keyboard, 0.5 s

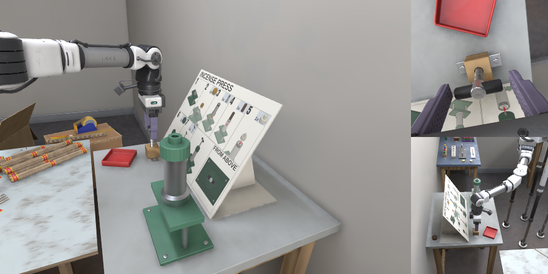R -159 320 726, 0 100 -1, -41 1 91, 74. Base. Camera 1192, 2 42 91, 100 -5 0

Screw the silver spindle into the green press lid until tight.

> r3 x28
